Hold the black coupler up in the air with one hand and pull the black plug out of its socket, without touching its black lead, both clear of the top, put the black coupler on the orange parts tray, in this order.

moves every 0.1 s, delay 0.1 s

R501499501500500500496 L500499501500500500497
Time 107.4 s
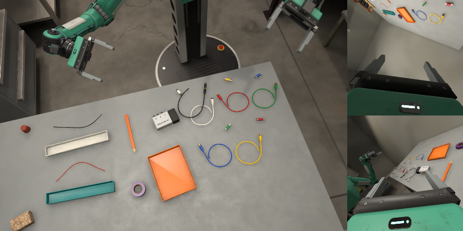C567 R423693383591515461458543420110e395731482 L566669381443521421580537452110e624733472

R505502495501501502500 L499499501498502499500
R512505486503503504493 L496500500495504496493
R521509475505506506500 L493501498493507494500
R528514465508508508493 L491501497490510492495
R531515461509509509500 L490501497488511491500
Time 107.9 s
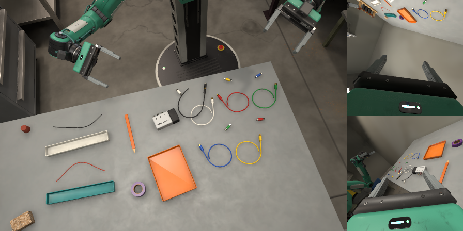C567 R430697374587524456450545426092e393730479 L564669380438519424578527443097e624733472

R532515460508510510493 L489501497488511490495
R533516462509510511500 L489501497488511490500
R534516464509510511492 L489501497489511491495
R536515470509511511500e482484455 L489501497489511491500
R537514478510511511493e486484451 L489501498488511490495
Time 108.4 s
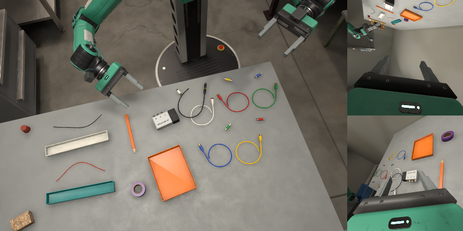C567 R451707352568551448427543447077e380721456 L557671377425517436564495423087e628729469

R538512488511511512500e490483449 L490501498488511490500
R538511497511511512493e497485447 L490501497489512491495
R539509507510511512500 L490501497489512491500
R539508515510511512494 L490502497488511490495
R538505524510511511500 L490501498488511490500
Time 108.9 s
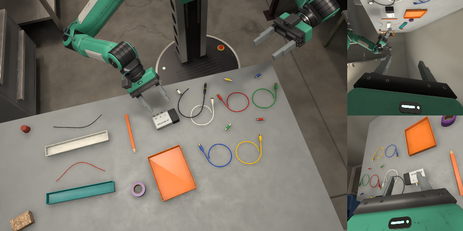C567 R470713350546572448411534469057e379715433 L551672375416519449545469416072e629726463

R537504531511511511493 L490501498488511491495
R538504536511511511500e548511443 L489502497488511491500
R539504538511510511494e550502441 L490502496489511490495
R534503535510509510500e547494446 L491501497490510491500
R527502529508507508500e534480451 L493500499492508493500
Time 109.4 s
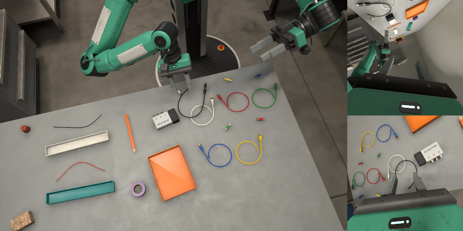C567 R491716368518588457402517494044e400718403 L545673372411526462519445419062e628722455

R524502526507505507500e522461449 L494500500493507494500
R524504525507506507493e522451448 L493501499493507494495
R528512527509507507500e535455453 L491502497491508492500
R530519526509506507497e540467463 L491502497490509492497
R522521516506504504500e527480479 L493501498492508493500
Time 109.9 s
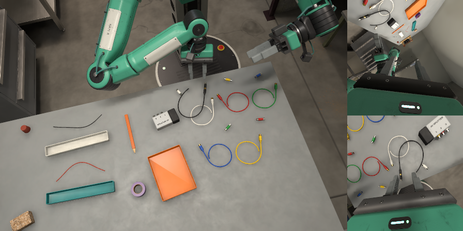C567 R505720382500594466400502508034e419699376 L541675371410533471498431427054e627718448

R512519506e509490492 L495500500494506495500
R505511503e501496498
hold
L500499501
R500500501
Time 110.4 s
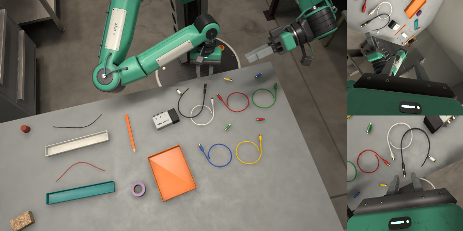C567 R510726385497595470401500510034e427693370 L539675370410536476489427433054e626715444

hold
hold
L500498502
R500498502
L500499502
R500499501
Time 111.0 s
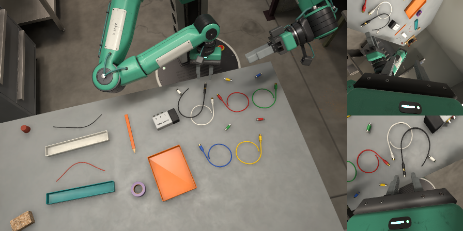C567 R510726385497595470401500510034e426693370 L539675370410536475489427433054e626715444

hold
hold
R501507500500501500500e500498499
R503517499499503500497e501495497
R504522499499503500500e500493496
R503523500500502500500e500493497
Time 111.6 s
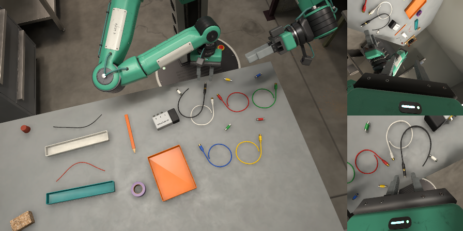C567 R510730385496595469401500512031e427692370 L539675370410536475489427433054e626715444

R501519501e499497499
R499514501e498501501
R499508501
hold
hold
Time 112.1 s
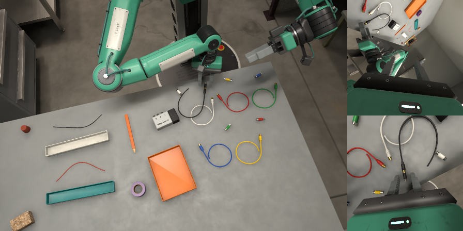C567 R511740384495595470401500514031e427691369 L539675370410536475489427433054e626715444

hold
hold
R500500501500500500495
R500501501
R501502501500500500496
R501502501
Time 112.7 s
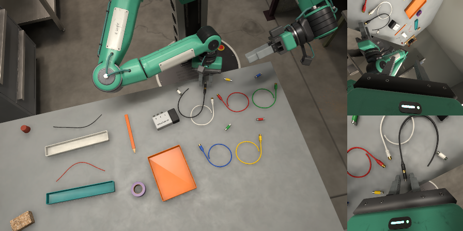C567 R511740384496595470401500514022e426691369 L539675370410536475489427433054e626715444

R500502502
R500502502
R500503501
R500503500
R500499501
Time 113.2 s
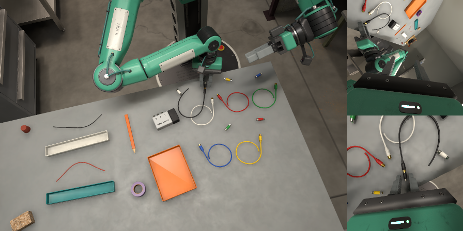C567 R511741385496595470401500514021e427692370 L539675370410536475489427433054e626715444

hold
hold
hold
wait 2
R500499500500500500492
hold
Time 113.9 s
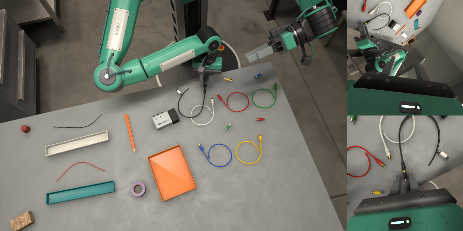C567 R511741385496595470401500514022e427692370 L539675370410536475489427433054e626715444

hold
hold
R500499501500500500486
hold
hold
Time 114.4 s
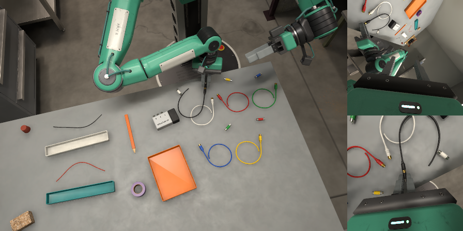C567 R511741385496595470401500514009e427692370 L539675370410536475489427433054e626715444

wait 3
R500491501 L498500500498502498497
R500482500500499500500 L497501500495504497494
R500470497500496498500 L496502499492505495500
R499460494500493496500 L495502498491507494497
R499454491500491496500 L494502497490508494500
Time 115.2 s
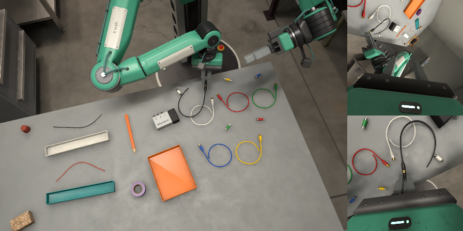C567 R511731383499595470401502510009e426688368 L538676369411540478480422440045e625714442

R500454490501489496500 L493503497490508493496
R500455489501488495500e481472499 L494503497490507493500
R498456488501486494500e476472503 L494503498490507493496
R498460487501485493500 L493504498490508493500
R497465486500484492500 L491504497490508493496
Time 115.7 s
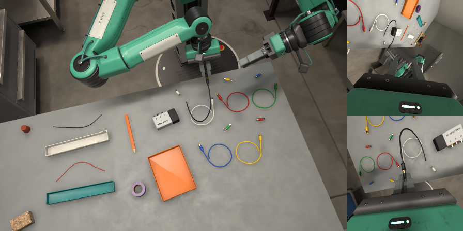C567 R511707377515595473402512486009e416674367 L534678367414548483462417460037e624710437

R496470485500483492500 L487508497491507494500
R496474486501484492500 L483510497492505495500
R498480490501487494500 L478513496495503497500
R499486493500491496500 L477515496498502498497
R500493497500496498500 L481513498
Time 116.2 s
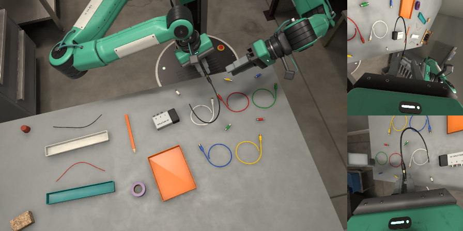C567 R509693370534592482412525460009e402667373 L525684364417554485451417476030e619708432

L487508499
L493504501
hold
hold
hold
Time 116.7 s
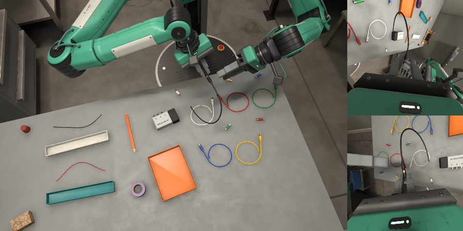C567 R509692369535592483413526459009e401667374 L520687363417554486450417476030e615710431

hold
hold
R501499502 L502499501
hold
hold
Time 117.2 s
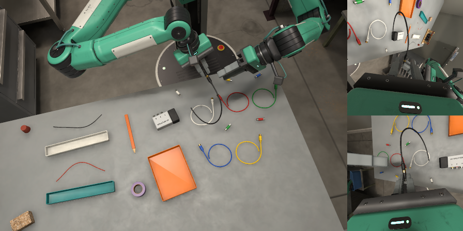C567 R509692369535592483413526459009e401667374 L520687363417554486450417476030e615710431

hold
hold
hold
L496501502
L491503503
L487505502
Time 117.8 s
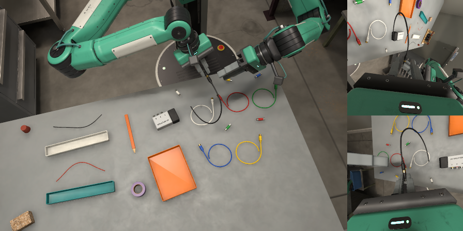C567 R509692369535592483413526459009e401667374 L519688363417554486450417476030e615710431

L485506502499500501496e488507499
L486506501e488507499
L488505501e491504498
L491504500
L494504501
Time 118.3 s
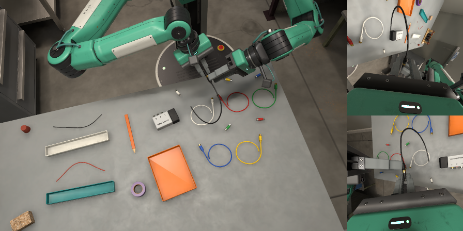C567 R509692369535592483413526459009e401667374 L512691363417553485451416477026e610712430

L497502501
L499500501500500500497
hold
L501498502500499500475
hold
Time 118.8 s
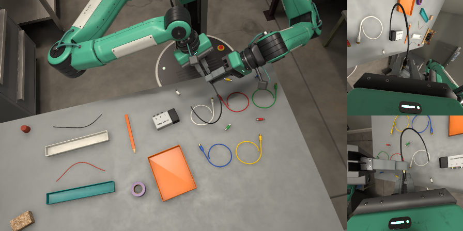C567 R509692369535592483413526459009e401667374 L510693363417553485451416477023e609713430

L501499501500500500500
R501499501 L501499501
hold
L502499500
L502499498
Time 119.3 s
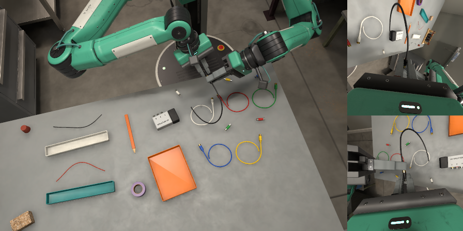C567 R509692369535592483413526459009e401667374 L510692363417554485450416476010e609713430

L503499496
L504499494
L506499492
L507499490
L507499489
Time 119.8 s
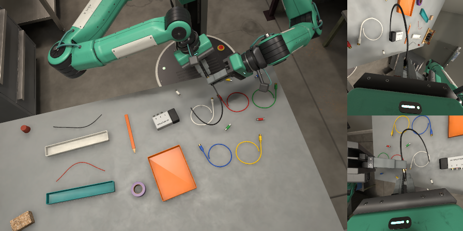C567 R510692368536592482413526459009e401667374 L511692361417553486450416476010e609712429

L506499491
L505499492
L504499493
L502499496
hold
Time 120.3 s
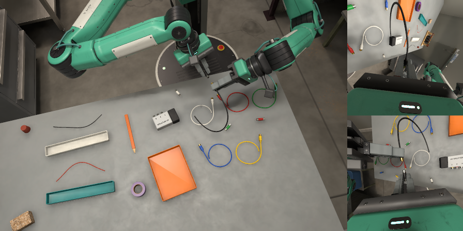C567 R509692369535592483413526459009e401667374 L514692355417554485450416476010e609710428

hold
L501498502
hold
hold
hold
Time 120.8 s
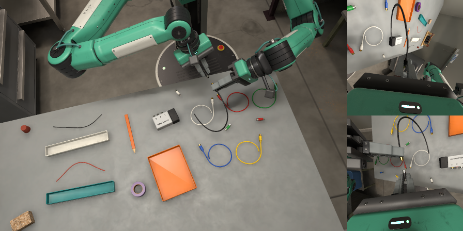C567 R509692369535592483413526459009e401667374 L514692355417554485450416476010e609710427

hold
hold
hold
hold
hold
R490503497500501501500 L497504504501501497500
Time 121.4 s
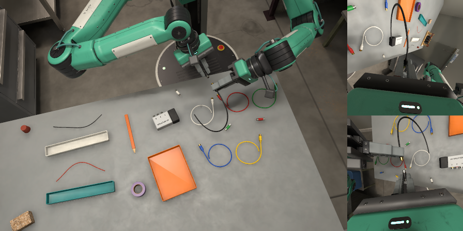C567 R509692369535592483413526459009e401667374 L514692355417554485450416476010e609710427

R478508491499502502500 L493509507502502493500
R466512486499503503500 L489513509503503489500
R459515483499504504500 L487515511504504486500
R457516481499504504500 L487516512504504485500
R457517479498504504500e471493528 L487517512504504485500e485488487
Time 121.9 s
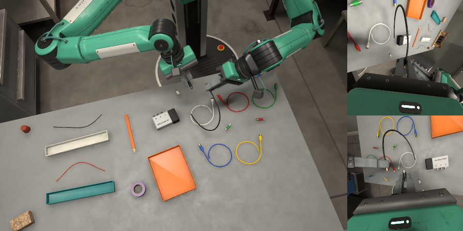C567 R493698361530593480410521463009e389667383 L508699359428569493435428475010e607705423

R461518476498505504500 L487518512504504485500
R466519472499506505500 L487518512504504485500
R474520465499506505500 L488518512505504485500
R483520459498505505500 L489518512505504486500
R494520456498505506500 L492520513504504486500
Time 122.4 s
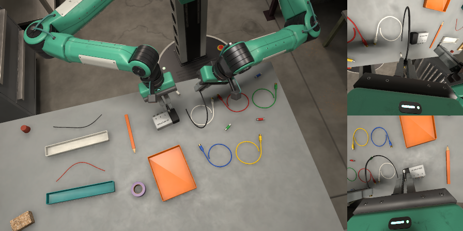C567 R475710344520595476405513471009e378665393 L501710365450586505416452475010e598698416

R504519455498505505500 L496521514504504485500
R511517455497505505500 L501523514504504485500
R515517455497505504500e533510472 L506524514504504486500
R516517455498504504500 L511524514504504487500
R514517456498504504500 L514525514504503488500e499496498
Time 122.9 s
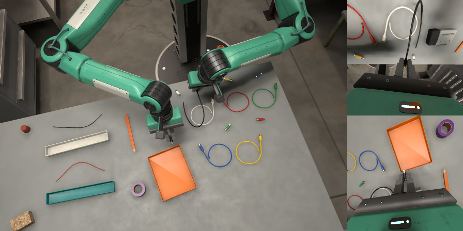C567 R479721318509596472402504480009e391672382 L500723372476596515404479479010e591694412

R508522463498503503500 L516524513503503489500e504492497
R501525470 L517522512503503490500e504494498
R497522480 L513517510502502492500e502498500
R497515488 L509512507501501495500e501497499
R500506496 L505505505501501497500e501495498
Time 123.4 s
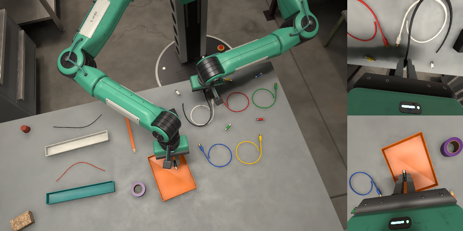C567 R480734301505595471401500483009e403677375 L508735378495598521401498483010e592692411

R501500500 Le500496498
hold
R501498501
hold
hold
R501500501 L501501501
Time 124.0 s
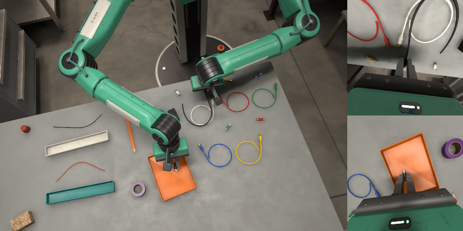C567 R480735300505595470401500483009e404678374 L509736378497597522401500484010e593690411

R501502501 L501503501
R501504501 L500504501
R500505502 L500504501
R500505502 L501504502
R500504501 L501504502
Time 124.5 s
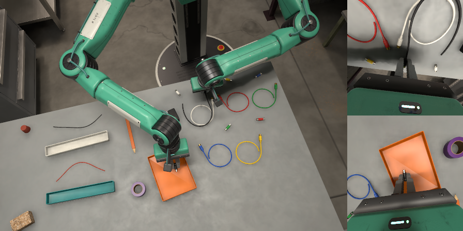C567 R480737300505595470401500483009e404679375 L509738378496597522401500484010e593691411

R501504501 L501504501
R501504501 L500504501
R500504501 L500504501
R500503501 L500503501
R500502501 L501503501
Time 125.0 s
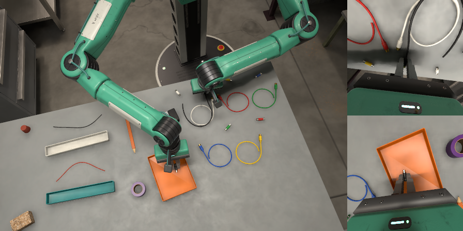C567 R480740300505595470401500483009e405680375 L509741378496597522401500484010e593692411

R501502501 L501502502
R501502501 L501502501
R500499501 L501499501
hold
hold
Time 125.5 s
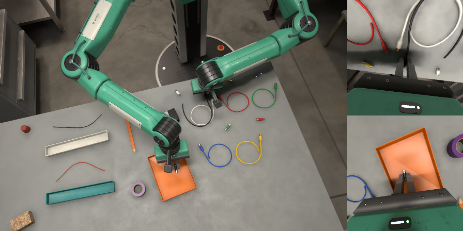C567 R480741300505595470401500483009e405680375 L509742378496597522401500484010e593693411

R501499502 L500499501
hold
hold
R500498501
R500497501
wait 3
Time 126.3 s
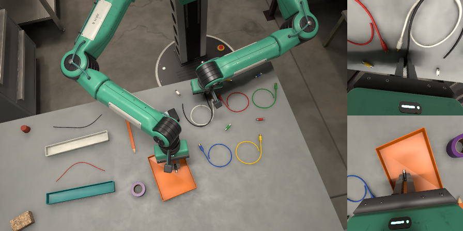C567 R480741300505595470401500483009e405680375 L509742378496597522401500484010e593693411

hold
R501499501500501500517 L501499501500500500510
hold
hold
L500499501
R501497502 L500498501
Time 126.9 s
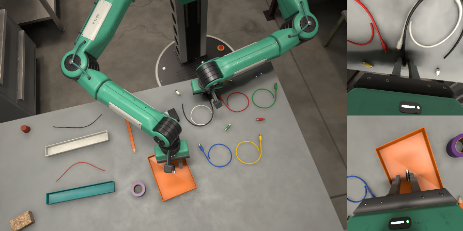C567 R480741300505595470401500484026e405680375 L509742378496597522401500484020e593693411

R501490502 L500490501
R500480502500500500503 L501481502500500501505
R500469504 L502470505
R499462509500500500511 L504462508500500500515e510471492
R498458516 L507457514e517459491
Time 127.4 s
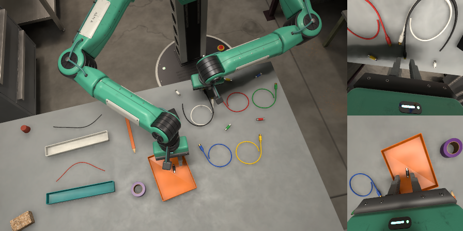C567 R480731301505595470401500484038e404677375 L509732379496597522401499484035e594689410

R498459522500500500505 L510458519500500500507e518462494
R499465520 L510466519e514476498
R499476515 L507476514
R500488508 L504488508
R500496503
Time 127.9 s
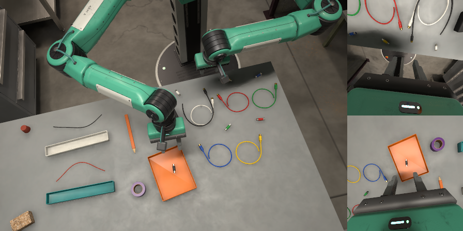C567 R479713310505595470401500484045e398670377 L513715387496598522401500484045e602673408

hold
hold
hold
hold
hold
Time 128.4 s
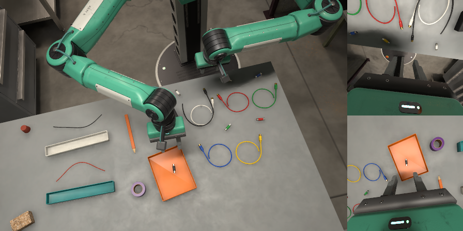C567 R479713310505595470401500484045e398670377 L513714387496597522401500484045e602673408

hold
hold
hold
hold
